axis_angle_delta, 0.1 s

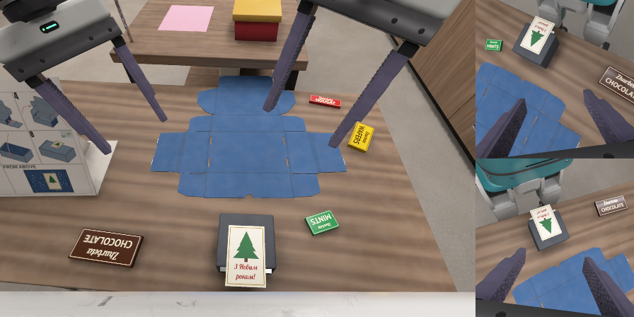R 359 -88 336, -27 30 -91, 55 83 12, 88. L 386 170 286, -21 -32 -93, -56 82 -15, 88. Base. Head 0 55. Camera 142 0 551, 57 0 -82, 0 -100 0

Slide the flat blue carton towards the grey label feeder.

right position: 0.4 0.6 -1.9; rotation: 0.27 0.57 -0.77 20.1; gripper: 4.8
left position: 0.2 -1.4 -1.7; rotation: -0.30 0.50 0.81 19.8; gripper: 4.8
base: 0.0 0.0 0.0
